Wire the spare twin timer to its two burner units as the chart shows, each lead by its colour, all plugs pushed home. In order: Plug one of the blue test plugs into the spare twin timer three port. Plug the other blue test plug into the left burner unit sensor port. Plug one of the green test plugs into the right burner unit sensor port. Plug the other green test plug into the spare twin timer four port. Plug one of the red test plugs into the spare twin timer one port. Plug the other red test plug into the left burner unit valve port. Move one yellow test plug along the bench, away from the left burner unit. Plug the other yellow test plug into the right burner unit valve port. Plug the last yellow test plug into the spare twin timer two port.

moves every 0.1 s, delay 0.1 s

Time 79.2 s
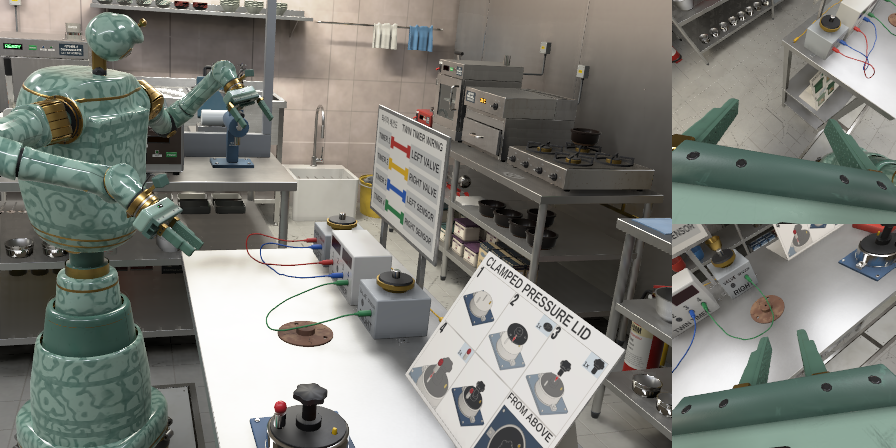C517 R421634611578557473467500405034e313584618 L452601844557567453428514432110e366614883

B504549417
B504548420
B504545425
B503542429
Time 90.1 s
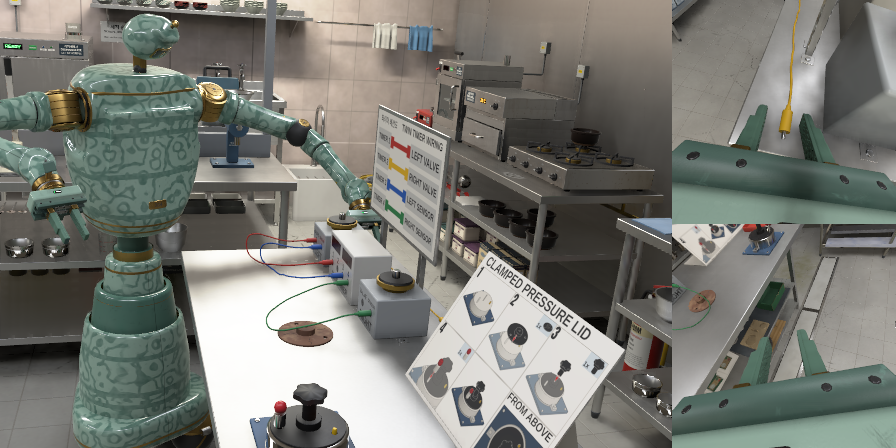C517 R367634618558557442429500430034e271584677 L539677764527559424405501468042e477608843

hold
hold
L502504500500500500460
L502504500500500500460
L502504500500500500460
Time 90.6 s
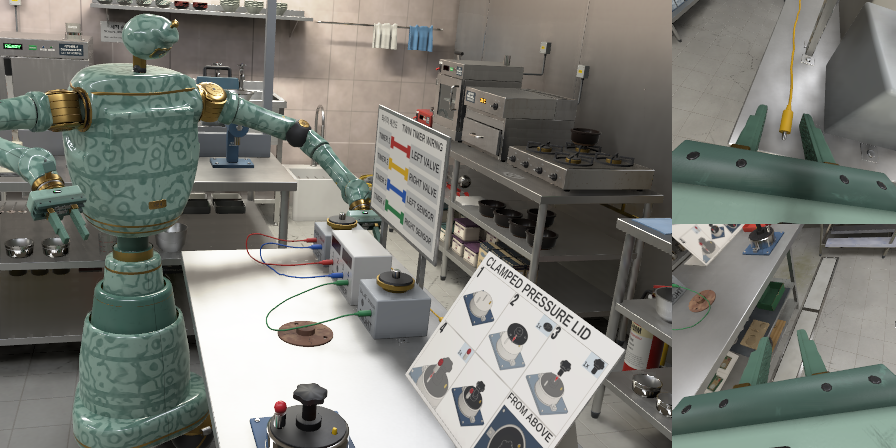C517 R366634618558557442429500430034e271584677 L539677764527559424405501468013e476608844

L504504500501500500487
hold
hold
L503504500500500500500
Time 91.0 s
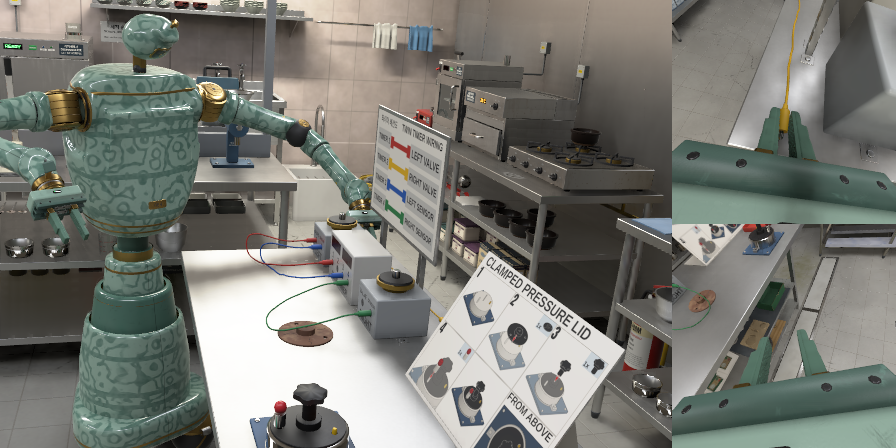C517 R367634618558557442429500430034e271584677 L539677764527559424405501468013e477608843

hold
hold
L502498502
L501491504
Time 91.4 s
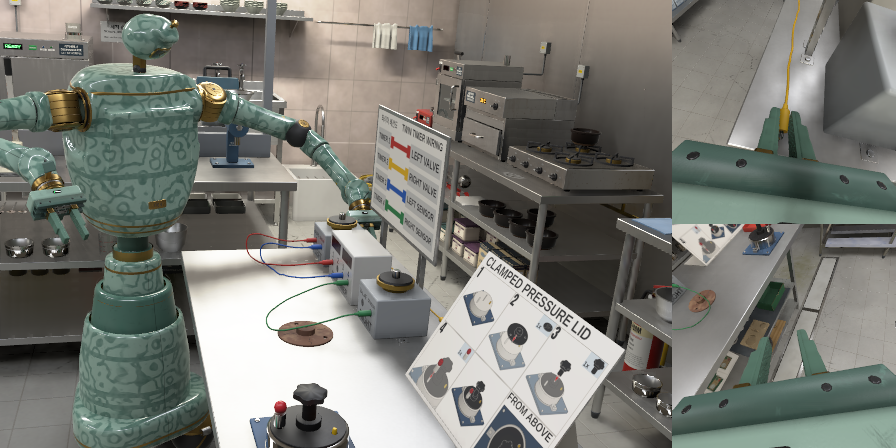C517 R367634618558557442429500430034e271584677 L539677764527559424405501468013e477608844

L500483507
L499479509499500500500
L498478511
L499478512499500500500
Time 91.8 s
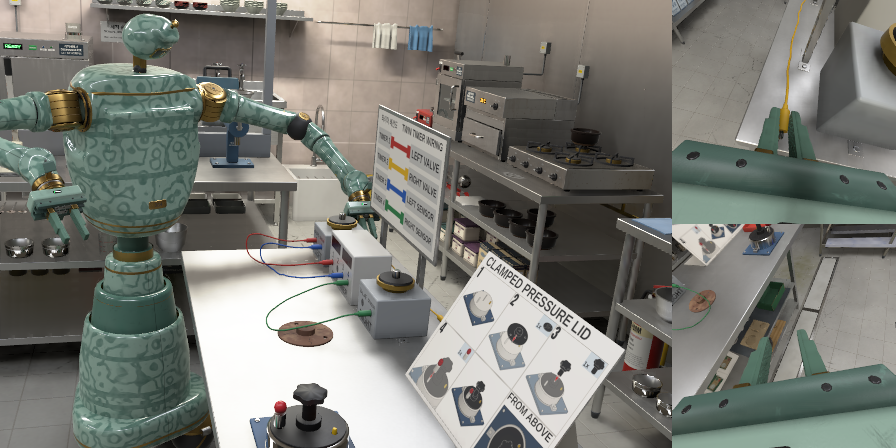C517 R367634618558557442429500430034e271584677 L538668768527558424406502467013e476601851

L499476513
L498472513498501500500
L497467515
L497462516498500500500
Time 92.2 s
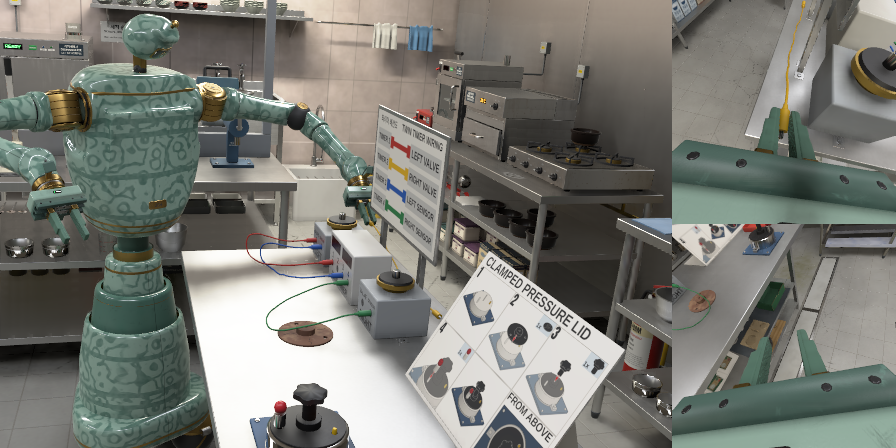C517 R367634618558557442429500430034e271584677 L537656773527557422405501468013e474594859

L497457518498500499500
L497453518498501499500
L496451518497501500500
L496450518497500500500
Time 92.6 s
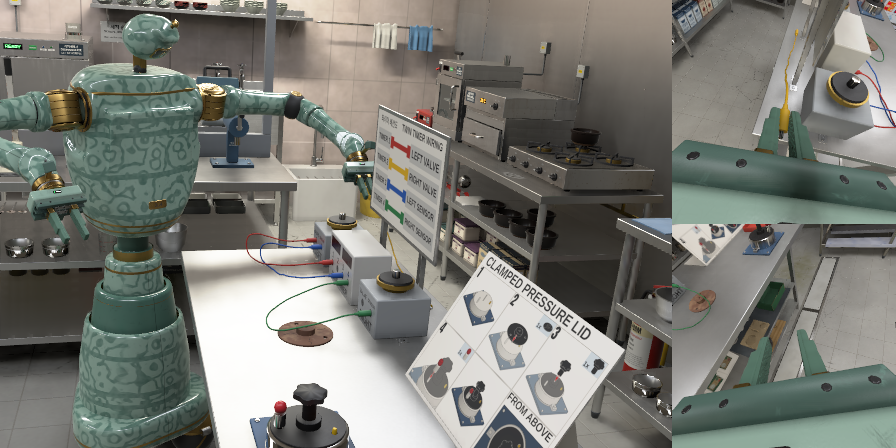C517 R367634618558557442429500430034e271584677 L535636781528554421405501468013e468587870

L497450518497500499500
L498449517497501499500
L498448515497501499500
L498447514497501499500
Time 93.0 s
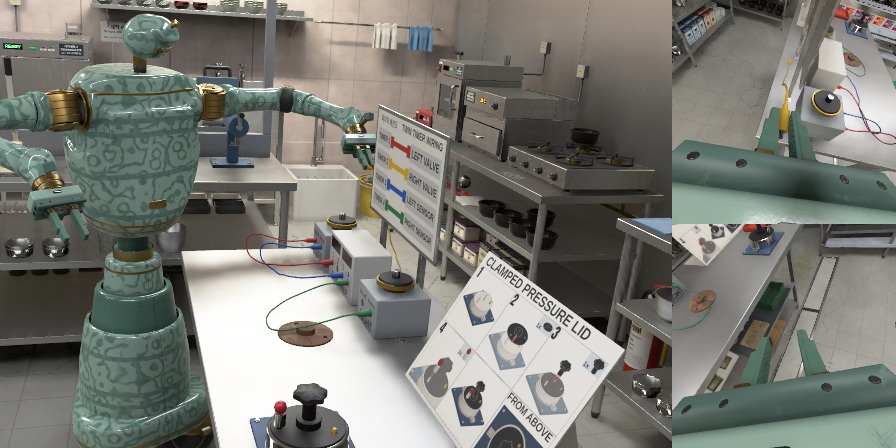C517 R367634618558557442429500430034e271584677 L532611789529550418405501468013e462584878

L497447512496500499500
L498447511496500499500
L498447510496500499500
L498446510496500499500
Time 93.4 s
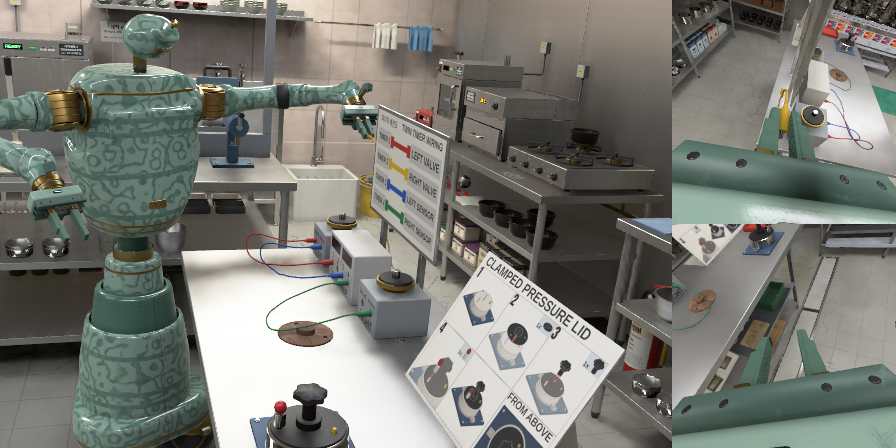C517 R367634618558557442429500430034e271584677 L531588793530545416405501467013e459583881

L498446508496501498500
L496447506497501499500
L492449504497502499500
L486451501496503499500
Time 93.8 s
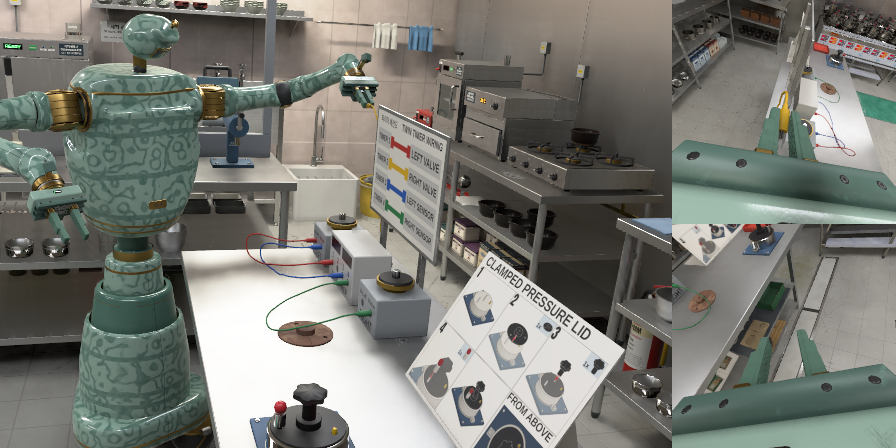C517 R367634618558557442429500430034e271584677 L528568796529541413405501469013e460581879

L481457498497504499500
L476463495497505499500
L474470493497506499500
L473473492498507500500
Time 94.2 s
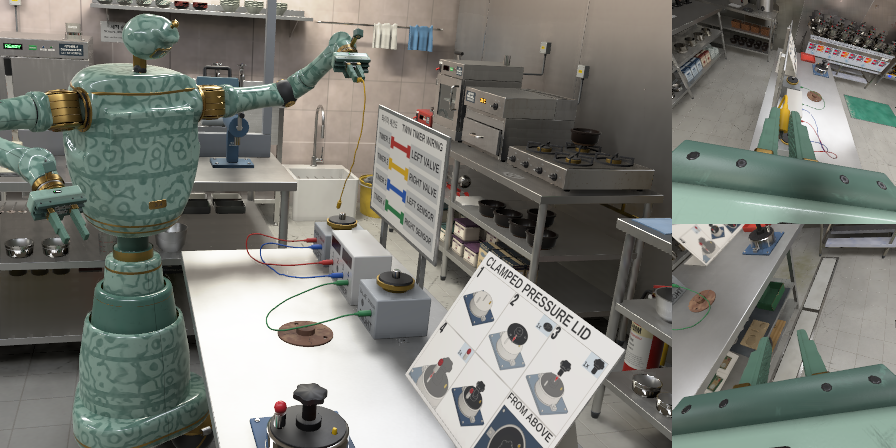C517 R367634618558557442429500430034e271584677 L516551794523536409403501476013e462580877

L471475490498507500500
R502500500 L470477487498507500500
L466480482498508500500
L462484478499510500500
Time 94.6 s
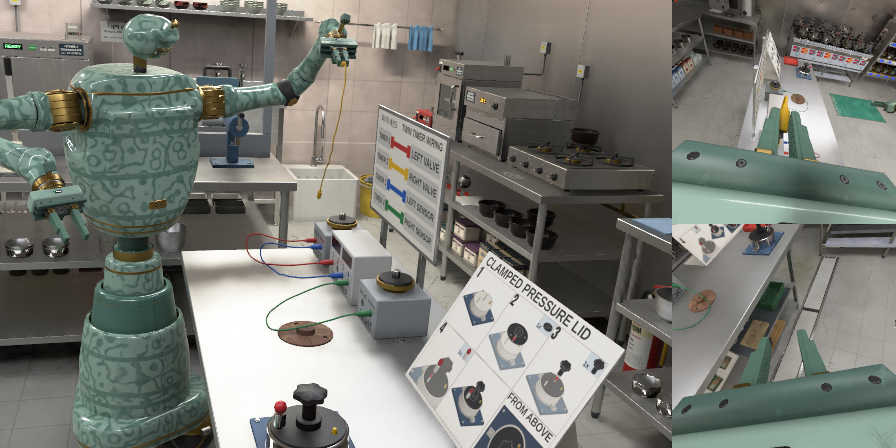C517 R367634618558557442429500430034e271584677 L504542789514534407401501485013e464579875

L459490474499510500500e504495493
L458495472499511500500e503495494
L457500470499511501500e504495493
L458503468500510501500e506495490
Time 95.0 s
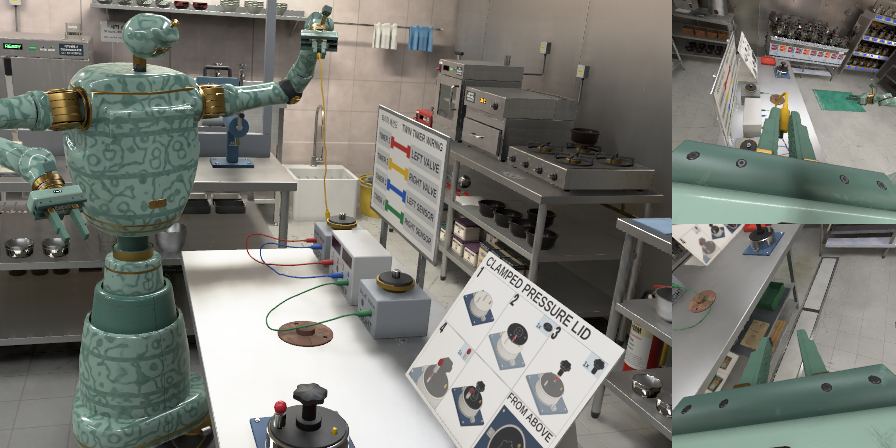C517 R367634618558557442429500430034e271584677 L485539778500533406400501500013e466577872

L460504464500510501500
L462504463500510500500
L464504461500509500500
L466504459499508501500
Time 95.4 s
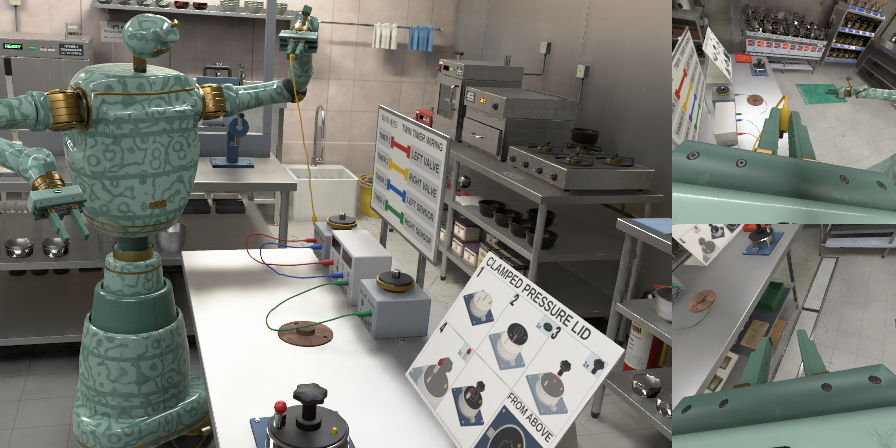C517 R367634618558557442429500430034e271584677 L467540763488534407401501513013e471574865

L467504457499508501500
L469503456500508500500e516486464
L471503455500507500500e514483461
L471503454499507501500
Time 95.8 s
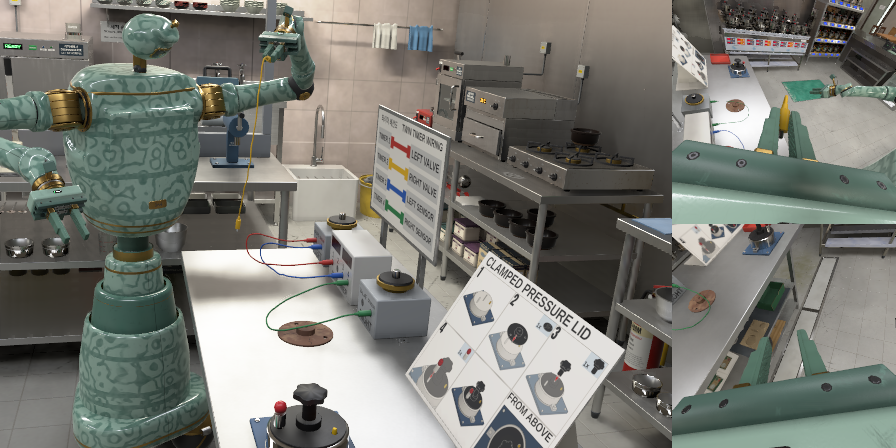C517 R367634618558557442429500430034e271584677 L452541745477534409403500524013e477569851

L472503454499507501500
L473503453499507500500
L474503453499506500500
L475504453499506500500
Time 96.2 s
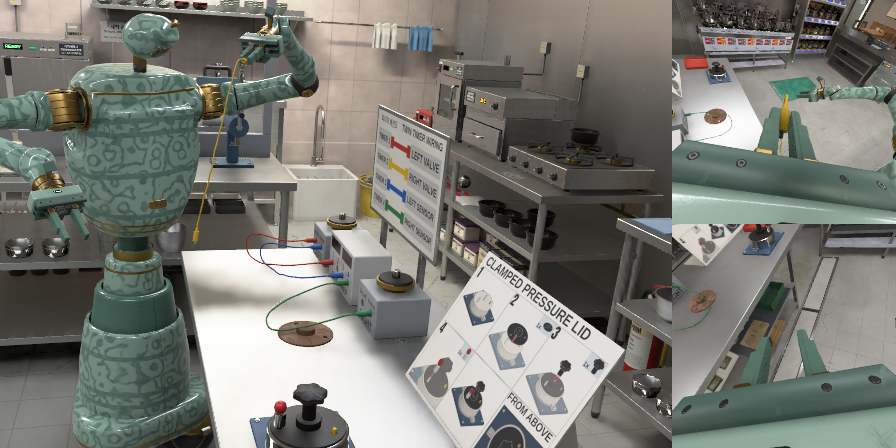C517 R367634618558557442429500430034e271584677 L437542724467533412406500535013e480564831

L476503454500505500500
L478503456500505501500
L481502461499505501500
L484502466499504500500
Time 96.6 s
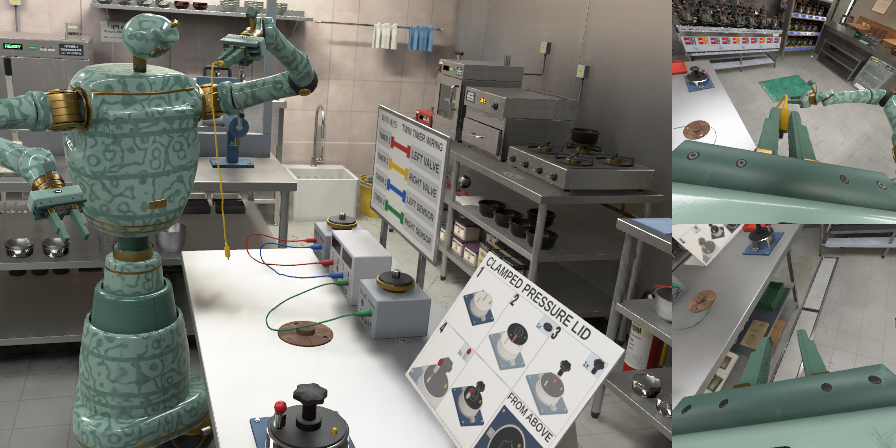C517 R367634618558557442429500430034e271584677 L427543707459533415410499543013e478561812

L487502471499503500500e491491468
L489502474499503500500
L490502476499503500500
L491502477500502500500
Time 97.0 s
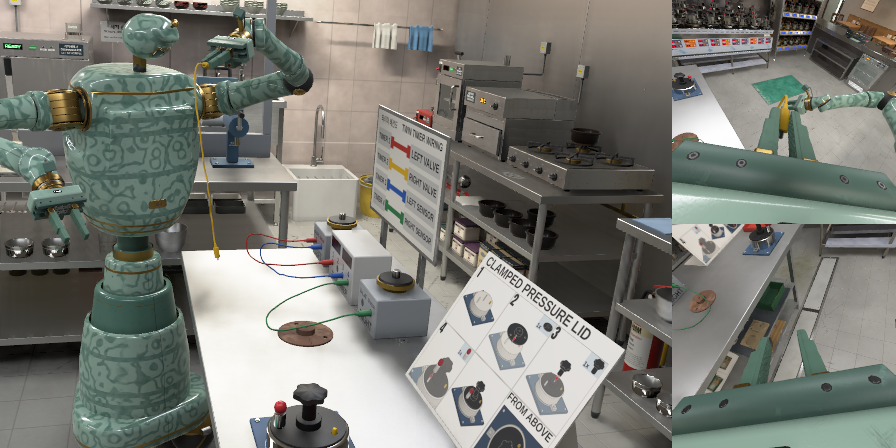C517 R367634618558557442429500430034e271584677 L421543697456533417411500547013e475560801

L492501480500502500500
L493501484500502501500
L495501489
L498501493499501500500
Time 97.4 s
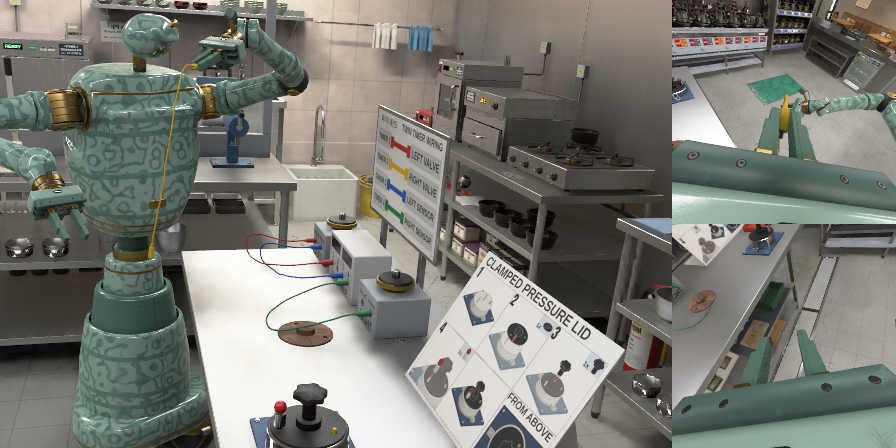C517 R367634618558557442429500430034e271584677 L417544690454533418413499549013e472559794

hold
L502501499
hold
hold
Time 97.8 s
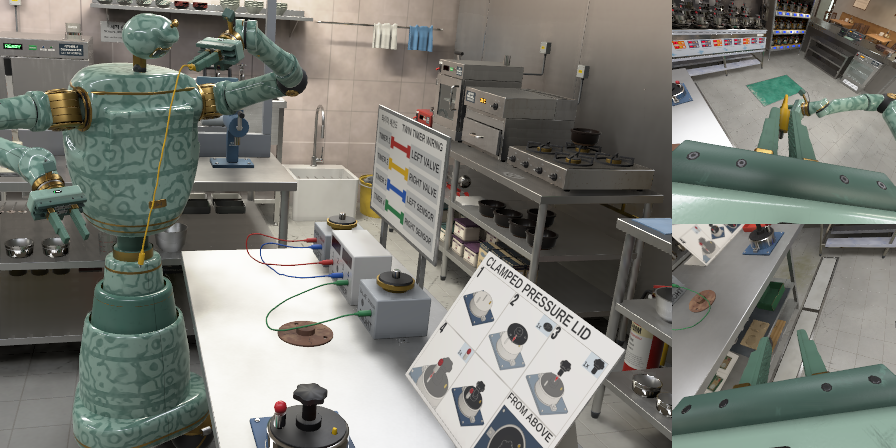C517 R367634618558557442429500430034e271584677 L416544689453533418413500549013e472559793

hold
L502500500
L503499500
hold
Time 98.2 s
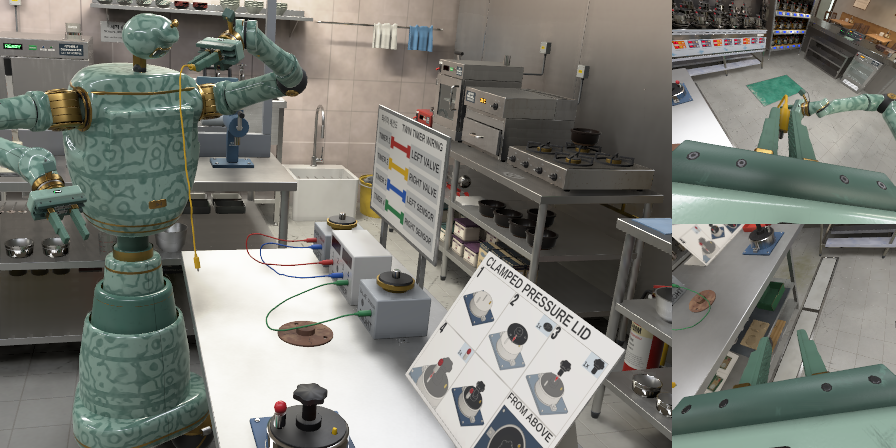C517 R367634618558557442429500430034e271584677 L416544689453533418413500549013e472559793

hold
hold
B500500501
B500497506
